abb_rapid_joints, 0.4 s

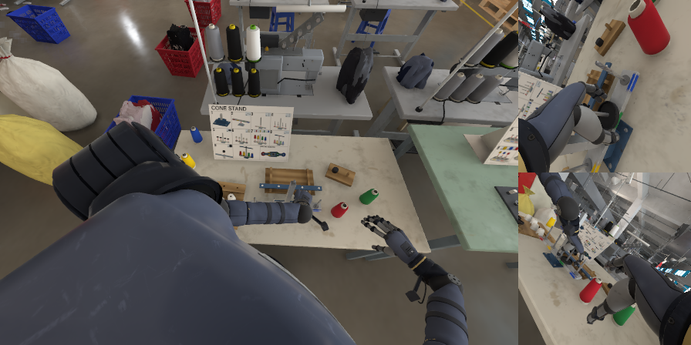R joints 19 19 -14 48 104 -74 -110, 493 -154 167, 12 59 -80, 20 77 60, 96, tips 15 -12 123, 21 106 124, 4 106 125, -13 107 122, -28 104 102. L joints 7 8 -43 71 -29 -60 63, 447 122 57, -4 20 -98, -98 -18 0, 74, tips 15 -2 124, 24 -91 125, 6 -91 126, -10 -40 63, -21 -39 58. Torso joints 935. Base. Head 44 60. Camera 98 46 889, 36 35 -87, 70 -72 0
T_ROB_R: MoveAbsJ [18.9,19.4,-14.3,48.4,104.1,-74.4,-110.0], vmax, fine, tool0;
T_ROB_R: g_MoveTo 96.0;
T_ROB_R: Set_thumb [15.0,-12.0,123.1];
T_ROB_R: Set_index [21.1,105.7,124.2];
T_ROB_R: Set_middle [4.0,106.3,125.3];
T_ROB_R: Set_ring [-12.5,106.7,121.6];
T_ROB_R: Set_little [-28.1,104.4,102.2];
T_ROB_L: MoveAbsJ [7.0,8.0,-43.5,71.0,-29.4,-59.6,63.3], vmax, fine, tool0;
T_ROB_L: g_MoveTo 74.3;
T_ROB_L: Set_thumb [14.7,-1.9,124.3];
T_ROB_L: Set_index [23.9,-91.4,125.2];
T_ROB_L: Set_middle [6.4,-91.1,125.5];
T_ROB_L: Set_ring [-9.7,-40.2,63.1];
T_ROB_L: Set_little [-21.4,-39.2,58.2];
Set_torso [934.9];
Set_base [0.0,0.0,0.0];
Set_head [44.0,60.1];

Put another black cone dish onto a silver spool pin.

T_ROB_R: MoveAbsJ [18.9,19.4,-14.3,48.3,104.1,-74.5,-110.0], vmax, fine, tool0;
T_ROB_L: MoveAbsJ [6.2,10.9,-43.5,83.1,-25.2,-68.2,57.8], vmax, fine, tool0;
T_ROB_L: g_MoveTo 74.4;
T_ROB_L: Set_thumb [14.8,-1.9,124.4];
T_ROB_L: Set_index [23.9,-91.6,125.2];
T_ROB_L: Set_middle [6.4,-91.3,125.5];
T_ROB_L: Set_ring [-9.7,-40.1,65.7];
T_ROB_L: Set_little [-21.4,-39.1,59.7];
Set_base [0.1,0.0,0.0];
Set_head [43.9,60.0];
